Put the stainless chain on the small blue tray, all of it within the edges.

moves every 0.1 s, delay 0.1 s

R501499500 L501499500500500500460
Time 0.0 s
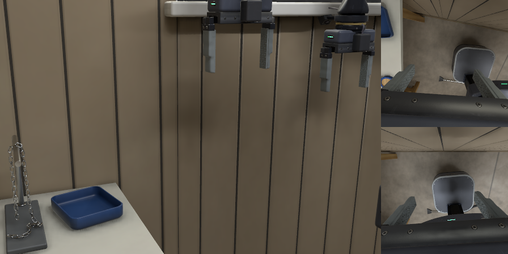C515 R587544494500600500588500547110e657454480 L521527451500600500588500547110e572451394

L497499498500498500460
L489500494500495501460
R502500499 L478501490501490502500
L468502487501485503460
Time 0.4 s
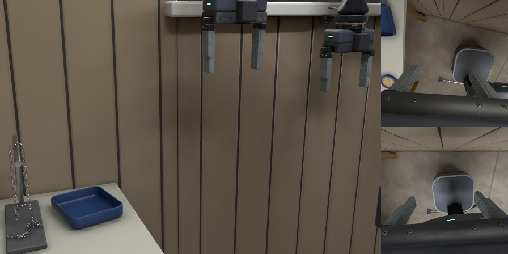C515 R587544494500600500588500547110e657454480 L516528449499600500585501553080e571451395

L462502485501483503460
L460503484501482503466
L460503483501482503500
L460502483501482503500
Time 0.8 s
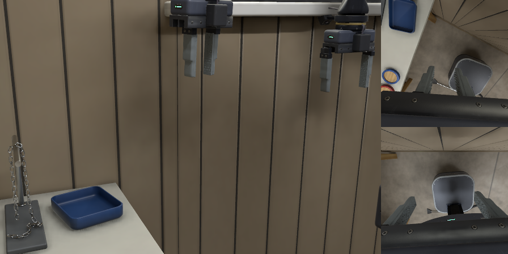C515 R587544494500600500588500547110e657454480 L499529443495600501568502574032e565452400

L460502484501482503500
L460502484501482504500
L459502483501482504500
L459502483501482503500
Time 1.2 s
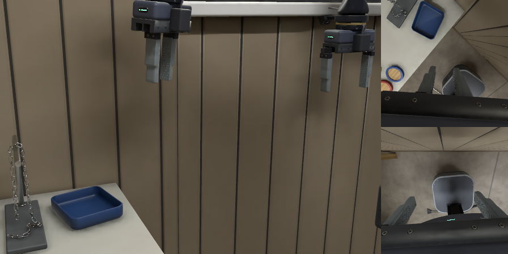C515 R587544494500600500588500547110e657454480 L481530436491600501546504589032e557455406

L459502483501481503500
L459502483501481504500
L459502483501482504500
L459503482501482503500
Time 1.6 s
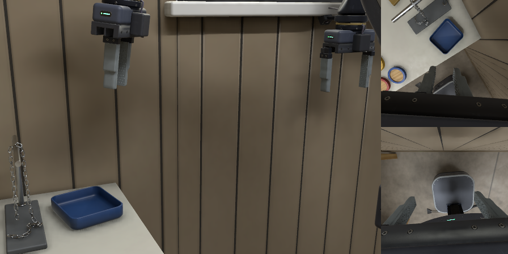C515 R587544494500600500588500547110e657454480 L463532429487599499519504598032e546462412

L461503483501482503500
L463502484501482504500
L468502486501482504500
L476503490501483503500
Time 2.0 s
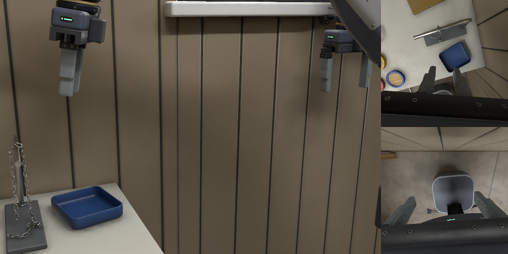C515 R587544494500600500588500547110e657454480 L447533422484599496492502600032e534472416

L479507491501485503500
L478512490500488502500
L478518490500490502500
L480523491501490502500
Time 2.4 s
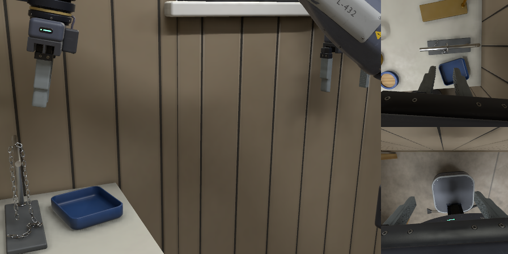C515 R587544494500600500588500547110e658454480 L437539418482598494473501596032e526482417

L485523493501491502500
L491519495500493502500
L496512498500495502500
hold
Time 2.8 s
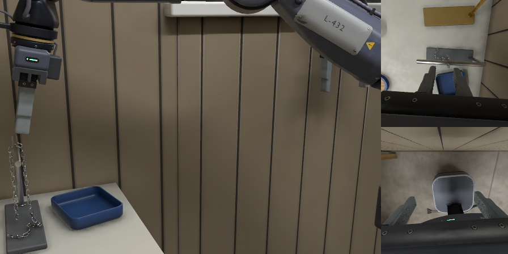C515 R587544494500600500588500547110e658454480 L431547416481598492462500593032e521489417

hold
L501498499500500500500
hold
L502499500
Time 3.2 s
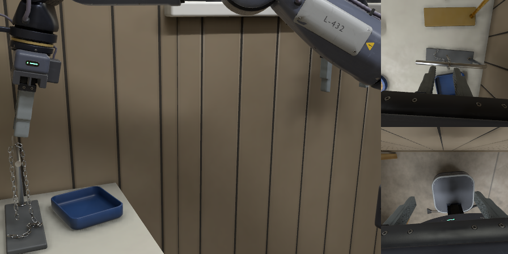C515 R587544494500600500588500547110e658454480 L431548416481598492462500592032e521489417

L502499500
L502499500500500500492
L501500500
L500501500
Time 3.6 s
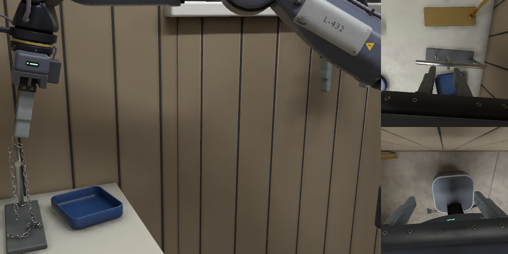C515 R587544494500600500588500547110e658454480 L431548416481598492462500592032e521490417

L499502500
L499503501
L499503501
L499503500
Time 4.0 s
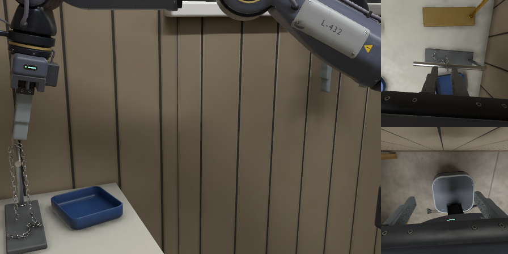C515 R587544494500600500588500547110e658454480 L430550416481598492462500593024e520492418

L499503500
L499503501
L499503501
L499503501
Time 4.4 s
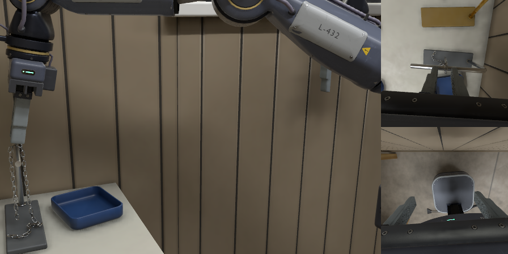C515 R587544494500600500588500547110e658454480 L429551417481598492462500592024e519494418

L500503500
L501502500
L501502500
L501502500
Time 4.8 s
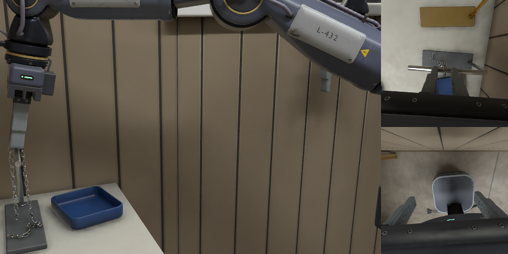C515 R587544494500600500588500547110e658454480 L429553417481598492462500592024e518495418

L502502499
L502502499
L502503500
L502499500
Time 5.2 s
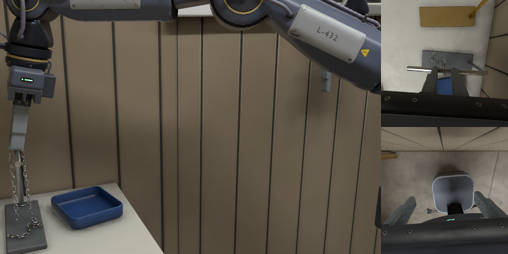C515 R587544494500600500588500547110e658454480 L428554417480598492462500592024e518495418

hold
hold
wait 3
L501499499500499500476
hold
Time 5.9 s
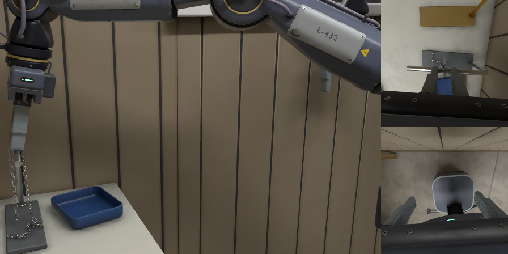C515 R587544494500600500588500547110e658454480 L429554417481598492462500592024e518495418

hold
hold
L502499499
hold
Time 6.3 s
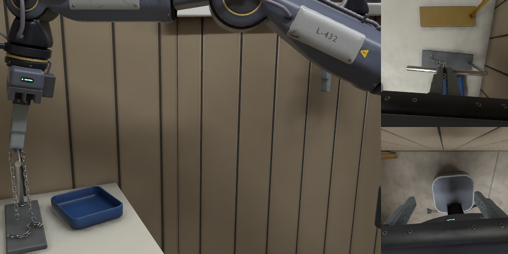C515 R587544494500600500588500547110e658454480 L428554417481598492461500592006e518496418

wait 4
L503498499
L504498499
hold
hold
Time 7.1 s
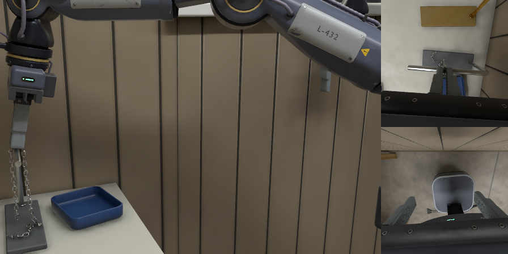C515 R587544494500600500588500547110e658454480 L429553417481598492461500592006e519494418

hold
hold
hold
hold
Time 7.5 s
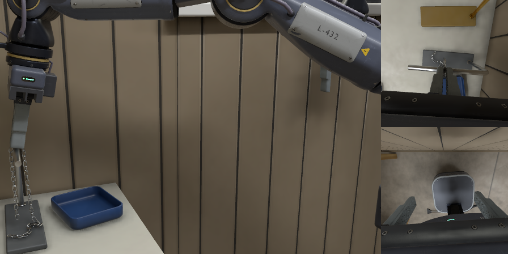C515 R587544494500600500588500547110e658454480 L429553417481598492461500592006e519494418

hold
hold
hold
L502491500500500502500
L502482500499501503500
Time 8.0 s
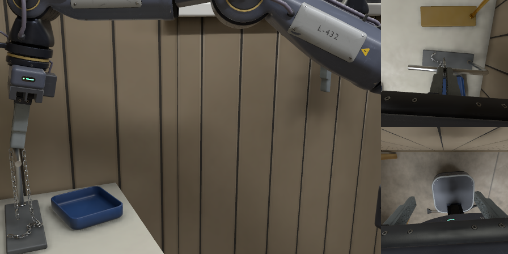C515 R587544494500600500588500547110e658454480 L429553417481598492461500592006e519493418

L502472499499500504500
L502464499498500505500
L502460500498500506500
L503458500498500506500
